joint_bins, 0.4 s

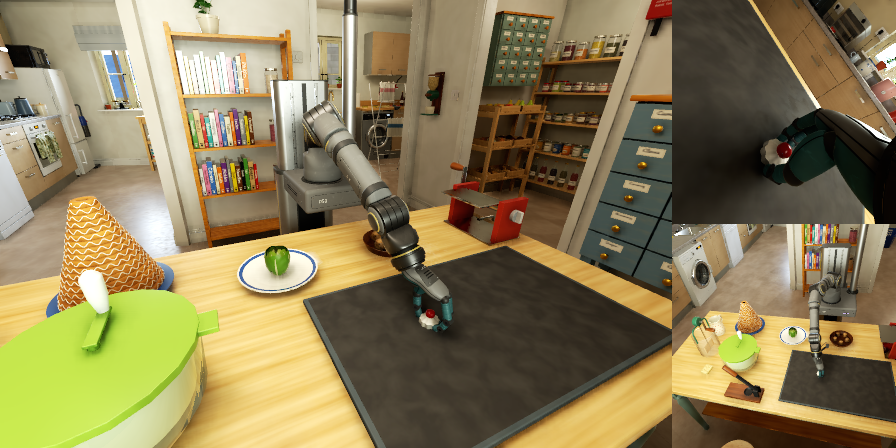R joints 23 72 32 58 -19 23 -25, 676 -16 24, 0 0 -100, 94 34 0, 30, tips 13 18 105, 18 62 105, 3 60 105. Torso joints 581. Base. Camera 1023 -360 433, -84 36 -41, 39 92 -1

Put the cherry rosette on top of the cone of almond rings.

133 112 128 142 129 130 133 50 128 128 128 128 128 128 128 128 128 128 128 128 128
